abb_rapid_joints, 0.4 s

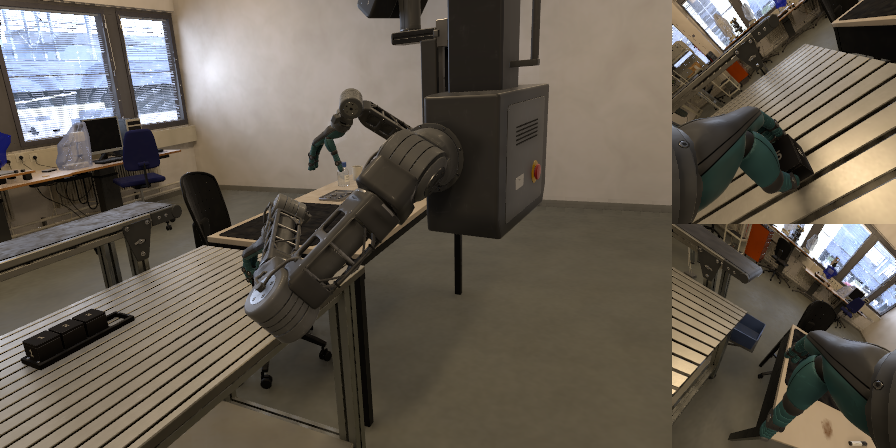R joints 59 40 -37 106 45 -98 39, 595 -225 1109, 0 0 -100, 100 0 0, 96, tips 15 -12 123, 21 106 124, 4 106 125, -13 107 122. L joints 29 44 -45 121 21 -86 59, 502 187 893, 0 0 -100, -99 -12 0, 44, tips 15 -16 124, 24 -75 125, 6 -74 125, -10 -40 60. Torso joints 348. Base. Camera -364 1005 1376, 58 -76 -28, -81 -59 -8
T_ROB_R: MoveAbsJ [59.3,40.0,-37.2,105.6,45.2,-97.8,38.6], vmax, fine, tool0;
T_ROB_R: g_MoveTo 96.0;
T_ROB_R: Set_thumb [14.9,-12.0,123.1];
T_ROB_R: Set_index [21.1,105.6,124.2];
T_ROB_R: Set_middle [3.9,106.3,125.3];
T_ROB_R: Set_ring [-12.6,106.7,121.6];
T_ROB_L: MoveAbsJ [29.0,44.2,-44.7,121.4,21.1,-85.8,59.0], vmax, fine, tool0;
T_ROB_L: g_MoveTo 43.7;
T_ROB_L: Set_thumb [15.2,-15.8,124.5];
T_ROB_L: Set_index [23.6,-74.5,125.3];
T_ROB_L: Set_middle [6.1,-74.5,125.2];
T_ROB_L: Set_ring [-9.9,-40.0,59.8];
Set_torso [348.4];
Set_base [0.0,0.0,0.0];

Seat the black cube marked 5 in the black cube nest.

T_ROB_R: MoveAbsJ [59.4,39.9,-37.2,105.5,45.2,-97.8,38.6], vmax, fine, tool0;
T_ROB_L: MoveAbsJ [30.0,44.3,-43.9,122.1,22.3,-87.2,58.6], vmax, fine, tool0;
T_ROB_L: g_MoveTo 29.0;
T_ROB_L: Set_thumb [16.3,-41.7,118.5];
T_ROB_L: Set_index [22.6,-60.5,122.3];
T_ROB_L: Set_middle [5.6,-60.5,121.3];
T_ROB_L: Set_ring [-9.9,-41.0,56.8];
Set_base [0.1,-0.3,0.0];
